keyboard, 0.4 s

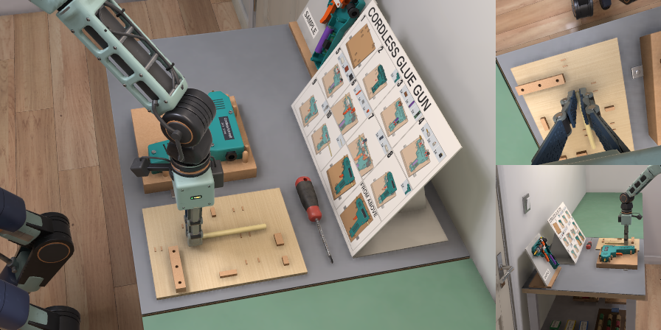R -68 1031 786, 0 100 0, -22 0 98, 9. Base. Camera 1880, 2 73 68, 100 -3 0

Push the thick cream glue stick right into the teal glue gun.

> r18 x9
